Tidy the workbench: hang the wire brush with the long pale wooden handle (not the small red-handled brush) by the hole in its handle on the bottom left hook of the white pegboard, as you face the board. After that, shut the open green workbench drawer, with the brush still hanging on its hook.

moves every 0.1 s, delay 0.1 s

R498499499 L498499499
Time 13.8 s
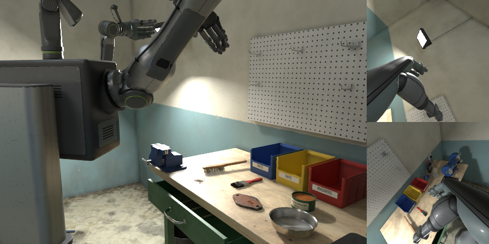C510 R526473508521567571575535444114t518487647i525624648m505625649r485625645l467623622e523445410 L463440622597487518518499402114t518513647i525376648m505376649r485375645l467377622e395531587

hold
Ri501500500r500488501l500497501
Ri502500500m502500500r500451492l502474508
Ri503500500r502431465l507437495
Rm502500500r503444438l509430461
Rr503476447l506458446
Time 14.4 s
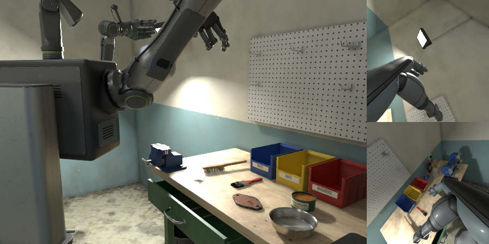C510 R526473508521567571575535444114t518487647i528624649m507625649r486559620l471570625e523445410 L463440622597487518518499402114t518513647i525376648m505376649r485375645l467377622e395531587

Rl501490460
Rl500501486
Ri500499500r500500498l500501494
R500500501501501500500t500503501i500494501m500496500
R502501504502503500500t500507501i500491501m500493500
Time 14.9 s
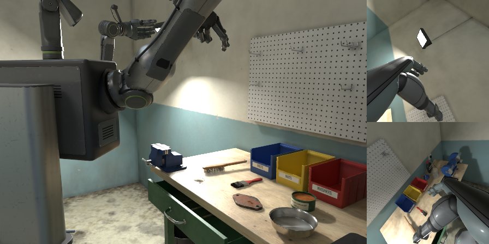C510 R526473508521567571575535444114t518487647i528623649m507624649r488548579l474546573e523445410 L463440622597487518518499402114t518513647i525376648m505376649r485375645l467377622e395531587

R507504510503506500500t500510501i500490500m500490500
R513508517505509501500t500510500i500490500m500490500
R519513525507514501500t500510500i500490500m500490500
R525519531509517501500t500510500i500490500m500490500
R530526534511520501500t500511500i500490500m500489500
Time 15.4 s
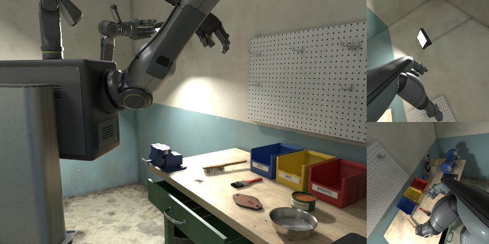C510 R532476515529563572568540438087t518503648i528605649m507609649r488548579l474546571e524442415 L463440622597487518518499402114t518513647i525376648m505376649r485375645l467377622e395531587

R532531535512521501500t500511500i500490500m500489500
R533537533513521502500t500510500i500490500m500489500
R533542531513521502500t500510500i500495500m500494500
R531545526513519502500t500503500i500496500m500495500
R527543520512517501500t500502500m500496500
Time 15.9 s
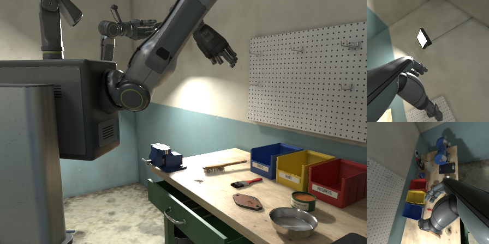C510 R546490529548552570547552429056t518519648i528592649m507594649r488548579l474546571e527435432 L463440622597487518518499402114t518513647i525376648m505376649r485375645l467377622e395531587

R520536514509513501500m500499500
R513527508506509501500t500508499i500496499m500497499r500501498l501500498
R506516503504506501500t500501500i500500499m500499500r500501500l501500499
R502507501t500502500i500499500m500498500
R500502499t500498500i500502500m501500500r500500501
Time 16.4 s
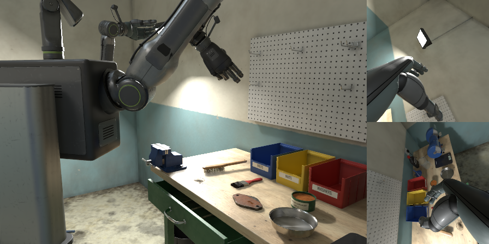C510 R554502534558546567535560428049t518523648i528588649m507590649r488548578l475546570e530434444 L463440622597487518518499402114t518513647i525376648m505376649r485375645l467377622e395531587

hold
Ri500501500
hold
hold
hold
hold
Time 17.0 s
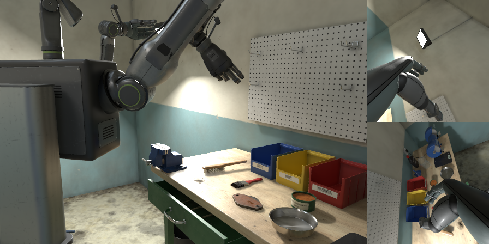C510 R554502535559546567535561428051t518521648i528590649m508589649r488548578l475546571e531434445 L463440622597487518518499402114t518513647i525376648m505376649r485375645l467377622e395531587

R497497498
R496497497
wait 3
R499499499
hold
hold
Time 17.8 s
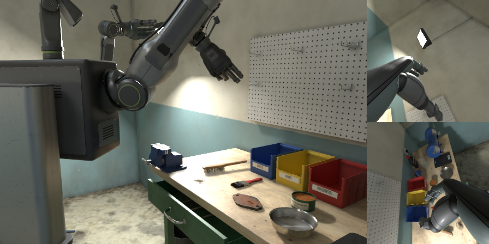C510 R554502534559546567535561428051t518521648i528590649m508589649r488548578l475546571e530434445 L463440622597487518518499402114t518513647i525376648m505376649r485375645l467377622e395531587

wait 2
R499499500501500500500
R500500501502501501500
R502500502504501501500
R503501503505501502500
R504501504506502502500
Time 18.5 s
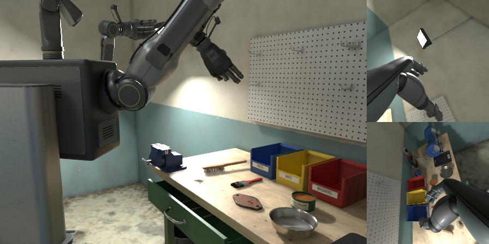C510 R554502535559545567534562429051t518521648i528590649m508589649r488548578l475546571e531434445 L463440622597487518518499402114t518513647i525376648m505376649r485375645l467377622e395531587

R505502505506502503500
R505503506507503503500
R506504507509503503500
R507504508510503504500
R508505509511503504500
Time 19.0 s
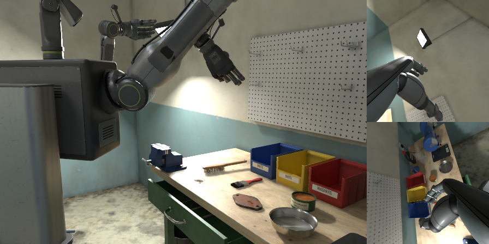C510 R557504538559541569529570434051t518521648i528590649m508589649r488548578l475546571e537439445 L463440622597487518518499402114t518513647i525376648m505376649r485375645l467377622e395531587

R509506509511504505500
R510507510512505506500
R510508511513505506500
R511508512513506507500
R511510512514506507500
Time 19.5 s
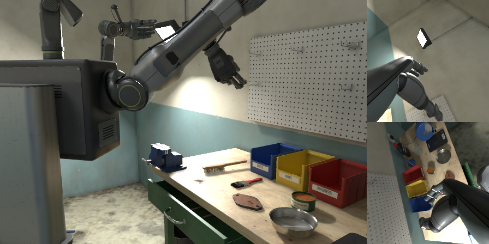C510 R561506542560534572520581445051t518521648i528590649m508589649r488548578l475546571e546449444 L463440622597487518518499402114t518513647i525376648m505376649r485375645l467377622e395531587

R512511513514507508500
R512513513515507508500
R513514513516508509500
R512515514516508510500
R513517514516509511500
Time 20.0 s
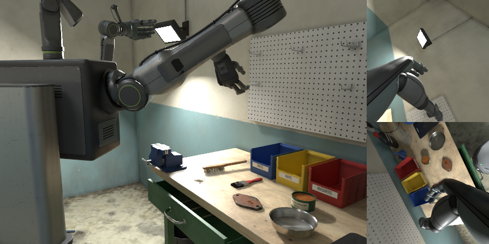C510 R567511548564527572505592461051t518521648i528590649m508589649r488548578l475546571e555462446 L463440622597487518518499402114t518513647i525376648m505376649r485375645l467377622e395531587

R513518514517510511500e522545506
R512519514517510511500e523551508
R511521515517510512500e522554508
R511523516517511513500
R510525516517511514500
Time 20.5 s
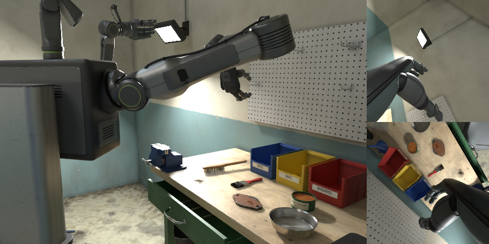C510 R573518555570522568486598483051t518521648i528590649m508589649r488548578l475546571e564480448 L463440622597487518518499402114t518513647i525376648m505376649r485375645l467377622e395531587

R510526516516512514500
R509527516516512514500
R507529516516512515500
R505531517516512515500
R504532517515513516500
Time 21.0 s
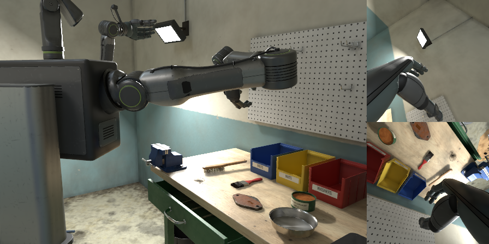C510 R577529562576522561466594509051t518521648i528590649m508589649r488548578l475546571e570501453 L463440622597487518518499402114t518513647i525376648m505376649r485375645l467377622e395531587

R502533518515513516500
R501534518514513517500
R499536518514513517500
R497536518513513517500
R495537519513513517500
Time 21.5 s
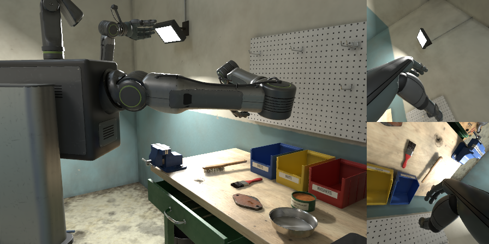C510 R579544569581529551450579535051t518521648i528590649m508589649r488548578l475546571e571524459 L463440622597487518518499402114t518513647i525376648m505376649r485375645l467377622e395531587

R493537519512513517500
R491537519511513517500
R489537519510513517500
R487536519510513517500
R485536518510513516500
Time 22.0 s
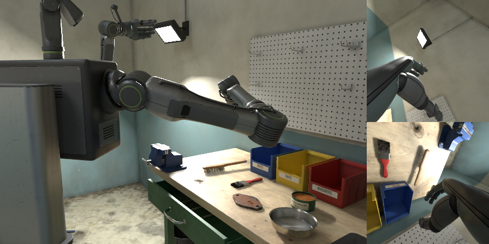C510 R577560577581541541441558556051t518521648i528590649m508589649r488548578l475546571e567546466 L463440622597487518518499402114t518513647i525376648m505376649r485375645l467377622e395531587

R483535518509512516500
R482535517508512516500
R481534517508511515500
R480532517507511515500
R479531517507510515500
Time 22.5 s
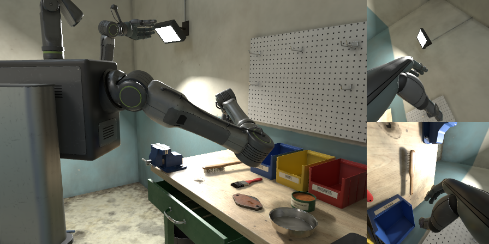C510 R571575584577555533442537573051t518521648i528590649m508589649r488548578l475546571e559565474 L463440622597487518518499402114t518513647i525376648m505376649r485375645l467377622e395531587

R479529516506510514500
R478528515506510513500
R478526514505509513500
R478525514505509512500
R478522513504508511500
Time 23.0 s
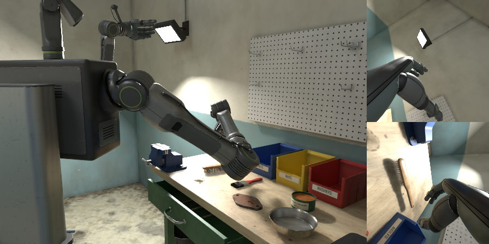C510 R563589591569567528448519583051t518521648i528590649m508589649r488548578l475546571e549579480 L463440622597487518518499402114t518513647i525376648m505376649r485375645l467377622e395531587

R478521512504507511500
R480519511503507510500
R481517510503506509500
R482515509502506508500
R483513508502505507500
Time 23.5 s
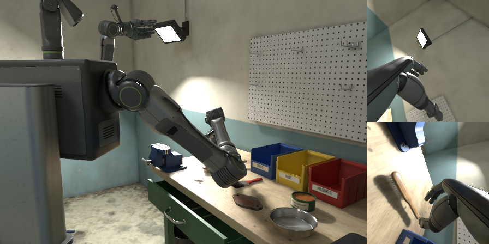C510 R555598596561576524455508589051t518521648i528590649m508589649r488548578l475546571e540588485 L463440622597487518518499402114t518513647i525376648m505376649r485375645l467377622e395531587

R484511507502504507500
R486510506502504506500
R488508505502503505500
R490506504501503504500
R492504503
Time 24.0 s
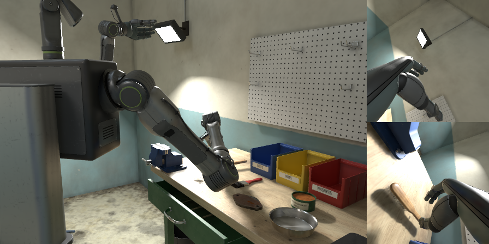C510 R549603599555581522460502592051t518521648i528590649m508589649r488548578l475546571e534593488 L463440622597487518518499402114t518513647i525376648m505376649r485375645l467377622e395531587

R494502501
R496501500
hold
hold
hold
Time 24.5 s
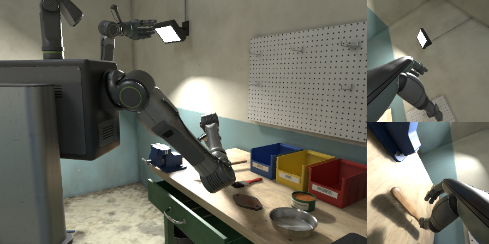C510 R547605600553582522462501592051t518521648i528590649m508589649r488548578l475546571e532595489 L463440622597487518518499402114t518513647i525376648m505376649r485375645l467377622e395531587

R500503500500501502500
R501508501499501503500
R504517502498502505500
R506525502498502507500
R506531502498502507500
R505532501498502506500
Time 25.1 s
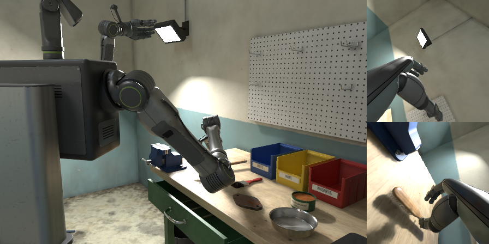C510 R548610600549585519463500593051t518521648i528590649m508589649r488548578l475546571e532595489 L463440622597487518518499402114t518513647i525376648m505376649r485375645l467377622e395531587

R503529500499501504500
R501524499t500502500i500499500m500499500
R500517499t500505500i500496500m500496500
R499511499
Rt500504500i500496500m500496500
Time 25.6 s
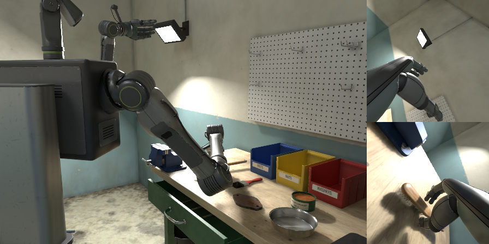C510 R549622601545588517465500594047t518523648i528588649m508588649r488548578l475546571e529597488 L463440622597487518518499402114t518513647i525376648m505376649r485375645l467377622e395531587

Rt500504500i500496500m500496500
Ri500496500m500496500
Rt500504500i500496500m500496500
Rt500504500i500496500m500496500
Rt500504500i500496500m500496500
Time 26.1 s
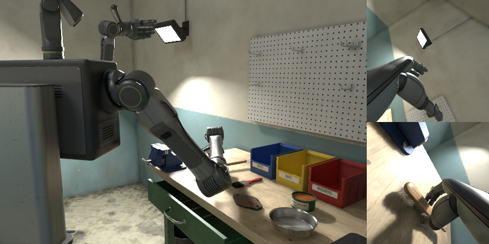C510 R549623601545588517465500594035t518529648i528581649m508581649r488548578l475546571e529598488 L463440622597487518518499402114t518513647i525376648m505376649r485375645l467377622e395531587

Rt499504500i500496500m500495500
Rt499504500i500496500m500495500
Rt500499500i500499500m500501500
Rt501513497i499495499m499495498r500500499l500500499
Rt503528491i498489497m499488495r500500496l500500497
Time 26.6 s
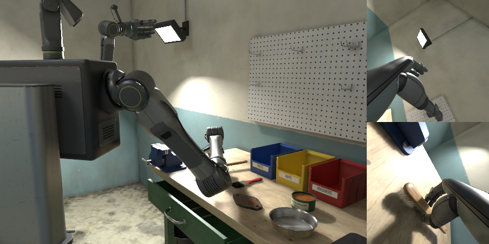C510 R549623601545588517465500593028t518532648i528577649m508578649r488548578l475546571e529598488 L463440622597487518518499402114t518513647i525376648m505376649r485375645l467377622e395531587

Rt504537485i498483494m499482492l501500497
Rt504535486r500500496l501501497
Ri498482493m499481492r500500497l501501497
Rt503534486i497482494r500500497l501501497
Rt503535486i497483494r500501497l500501497
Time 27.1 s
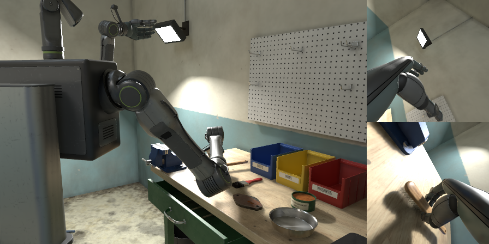C510 R549623600545588517465500594023t519536648i529576649m508577648r488548573l475547566e529598488 L463440622597487518518499402114t518513647i525376648m505376649r485375645l467377622e395531587

Rm499482493r500501497l500500497
hold
Rr499501497l500501498
R498497500
R498494500
R498488500501500499500t502535486r500502498l500501499
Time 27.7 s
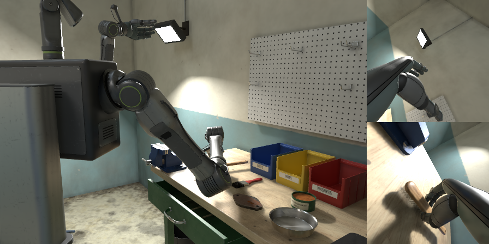C510 R549623601545588517465500594023t519535648i528575649m508576649r488550568l474549561e529598488 L463440622597487518518499402114t518513647i525376648m505376649r485375645l467377622e395531587

R499480499501500498500
R499470500501499496500
R498459501502499495500
R499449504502498494500
R499442507503497493500
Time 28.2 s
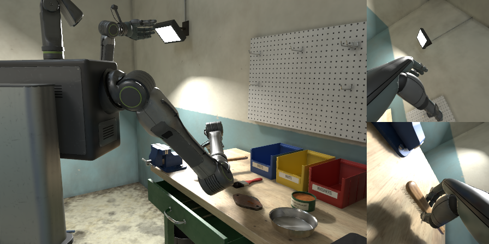C510 R549615601548586519464500593023t519535648i528575649m508577649r488551566l474550560e531596489 L463440622597487518518499402114t518513647i525376648m505376649r485375645l467377622e395531587

R500438511503497493500
R501436515503496492500
R503435519503496492500
R503434522503496492500
R504434524503496492500
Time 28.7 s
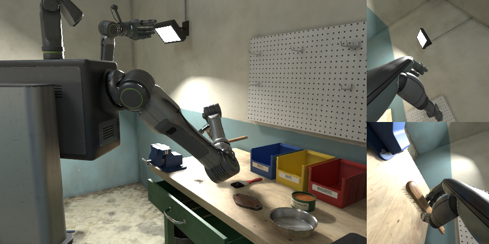C510 R550591606555580525459500591023t519535648i528575649m508576649r488551566l474550560e537587497 L463440622597487518518499402114t518513647i525376648m505376649r485375645l467377622e395531587

R503434525504496492500
R503435525504496493500
R503434525504496493500
R503434525504497493500
R503434525504497492500
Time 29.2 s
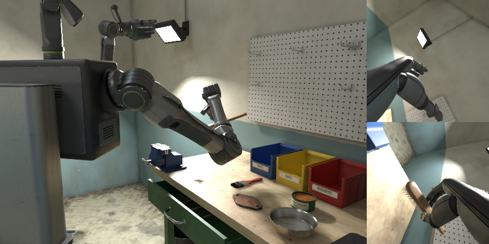C510 R553565617561573532454500589023t519535648i528575648m508576649r488551566l474550560e542574511 L463440622597487518518499402114t518513647i525376648m505376649r485375645l467377622e395531587

R503434524504497492500
R502434523504496492500
R503436522504496493500t501535486
R505442520504497493500
R509452518503498494500
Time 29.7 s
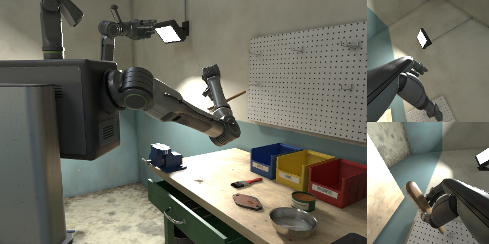C510 R555539628566564538450500587023t519535648i528575648m508577649r488551566l474550560e542559526 L463440622597487518518499402114t518513647i525376648m505376649r485375645l467377622e395531587

R513464515502498496500
R516476512502498497500
R517488509
R516495505
R512498502
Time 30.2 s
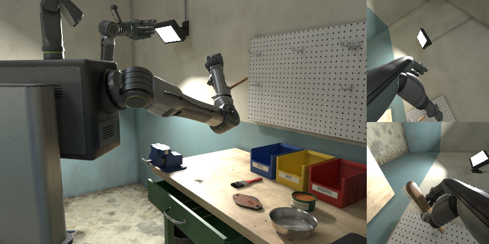C510 R560526634568560542448500585023t519535648i528575648m508577649r488551566l474550560e543549532 L463440622597487518518499402114t518513647i525376648m505376649r485375645l467377622e396530587

R507499501
hold
hold
R498498499
hold
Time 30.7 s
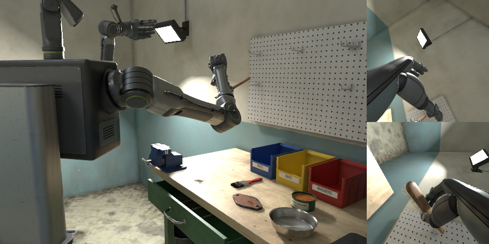C510 R564526636569559542447500585023t519535648i528575648m508577649r488551566l474550560e544548531 L463440622597487518518499402114t518513647i525376648m505376649r485375645l467377622e395530587

hold
R499499499500500499500
R500501499500500498500t500535486i498484495
R500504499500500497500
R501507499500500496500
R502508499
R502507500
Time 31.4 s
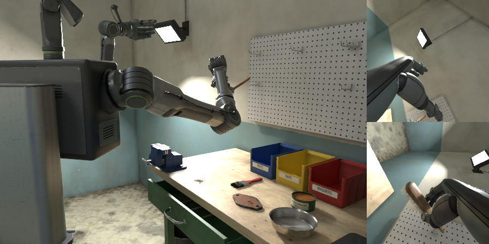C510 R565528636570557542447502585023t517536648i528575649m508577649r488551566l474550560e543549531 L463440622597487518518499402114t518513647i525376648m505376649r485375645l467377622e395530587

R502507500501499499500
R502507501
R502507501
R502507501
R502508501
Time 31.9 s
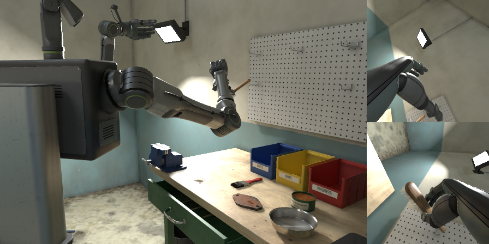C510 R567531636571556543447502585023t517536648i528575649m508577649r488551566l474550560e543552529 L463440622597487518518499402114t518513647i525376648m505376649r485375645l467377622e395530587

R502509501
R503510501500500499500
R503510501501500498500
R504511501502500496500
R504512501503499494500
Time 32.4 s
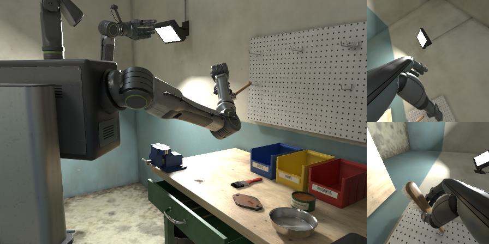C510 R568536637571555544447502585023t518536648i528575649m508577649r488551566l474550560e543554528 L463440622597487518518499402114t518513647i525376648m505376649r485375645l467377622e395530587

R505514501504498491500
R506515501505498489500
R509518501506498487500
R511519502507498485500
R513520503508498484500
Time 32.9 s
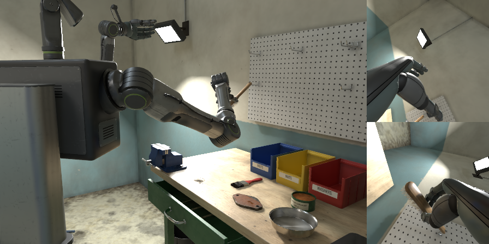C510 R572542639577542548446504584023t518536648i528575649m508577649r488551566l474550560e542561524 L463440622597487518518499402114t518513647i525376648m505376649r485375645l467377622e395530587

R514520504508498484500
R515519504508498484500
R516518505507498484500
R517517505507498483500
R519516506507498483500
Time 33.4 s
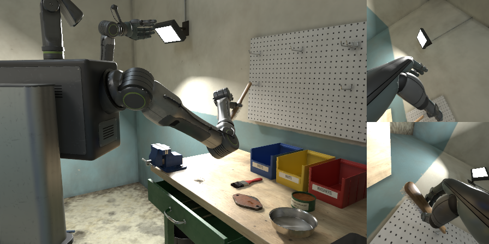C510 R578549641582519554445507583023t518536648i528575649m508577649r488551566l474550560e540571517 L463440622597487518518499402114t518513647i525376648m505376649r485375645l467377622e395530587

R521515507506498484500
R523513509505498486500
R525511510503499489500
R526509511501500492500
R526507513
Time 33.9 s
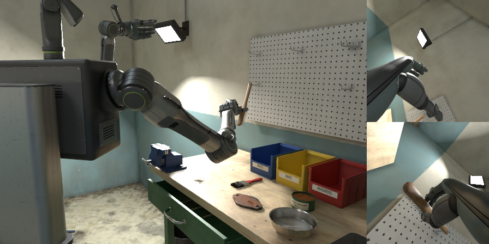C510 R588555645583498556445512582023t518535648i529575649m508577648r488551566l474550560e538575515 L463440622597487518518499402114t518513647i525376648m505376649r485375645l467377622e395530587

R526505514499502498500
R526503515
R524503514499502500500
R519502511499502500500
R514502507
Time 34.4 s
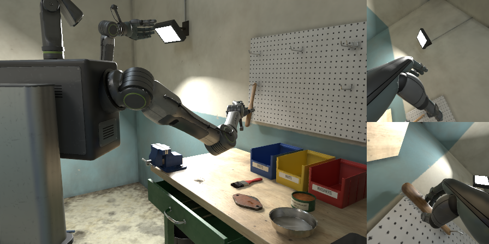C510 R599557651584495554446513583023t518535648i528575649m507576648r488551566l474550560e538569522 L462440622597487518518499402114t518513647i525376648m505376649r485375645l467377622e395530587

R507502504499502501500t502535486i497483494
R502501501499501501500
hold
hold
R499500498
hold
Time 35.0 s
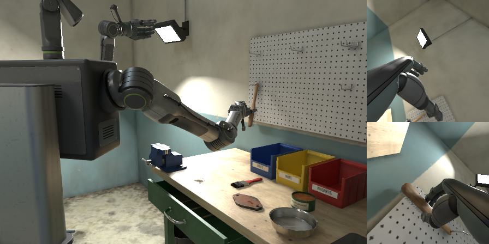C510 R602558653584495553448514584023t518535648i528575649m507576648r488551566l474550560e537566526 L462440622597487518518499402114t518513647i525376648m505376649r485375645l467377622e395531587

hold
R498500498t502527490i498487495m500487495
Rt500509498i499495499m500495499
Rt500499500i500501500m500500501
Rm500501500
Ri500501500
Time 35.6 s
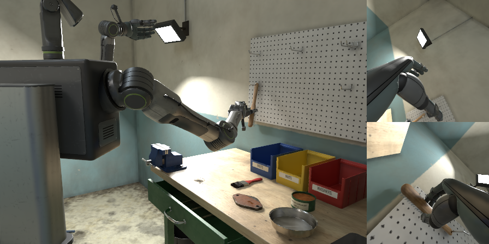C510 R602558653585496553448514584027t517533648i528577649m507577649r488551566l474550560e537566526 L463440622597487518518499402114t518513647i525376648m505376649r485375645l467377622e395531587

Rt501501500i500501500m500501500
Rt501498500i500503500m500503500
Rt501493500i500507500m500507500r500498503l500498502
Rt500491500i500509500m500510500r500499504l500499504
Rt500494500i500506500m500506501r500497505l501497505
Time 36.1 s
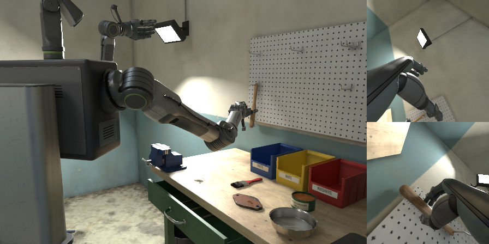C510 R603558653585497553448514584038t518528648i528583649m507583649r488550568l474548562e537566526 L463440622597487518518499402114t518513647i525376648m505376649r485375645l467377622e395530587

Rt500498500m500501501r500499506l501499506
Rm500499500
Rr500501504l501500504
R493498496r500500502l500500502
R487498493r500500502l500500502
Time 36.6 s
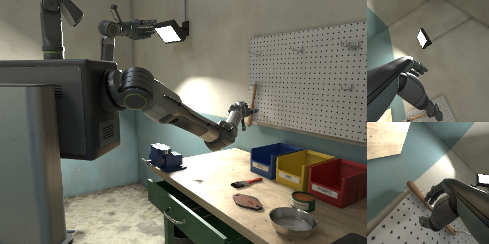C510 R602558653585496553448514584045t518524648i528587649m507587649r488549576l475547569e537566526 L463440622597487518518499402114t518513647i525376648m505376649r485375645l467377622e395530587

R476498486500498499500r500499502
R466499479500496499500
R455501470500494498500
R447504463500492497500
R443508457500491496500
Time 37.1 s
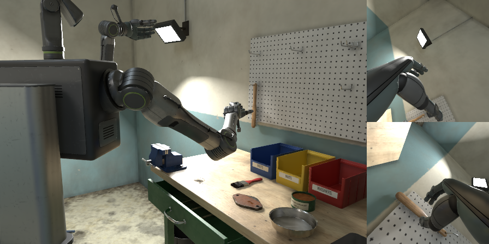C510 R591559646582496557444515582045t518524648i528587649m507587649r488548578l474547571e538573518 L463440622598487518518499402114t518513647i525376648m505376649r485375645l467377622e395530587

R442512455500491496500t500502500i501498500m500498500
R443516453500491497500t500506500i501494500m500495500
R445519453500491497500t500509500i500491500m500492500
R446522452499491497500t500510500i500490500m500490500
R447523451499491497500t500511500i500490500m500490500
